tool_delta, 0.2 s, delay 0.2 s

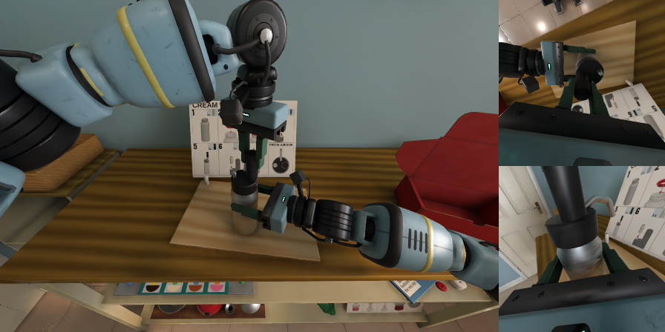R -15 328 292, -89 15 43, 43 0 90, 68. L 7 207 290, 0 100 1, -83 -1 56, 26. Base. Head 0 38. Camera 463, 0 62 79, 100 0 0

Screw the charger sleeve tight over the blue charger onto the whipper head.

R500501499500500500494 L502501499499502521495 B500500500
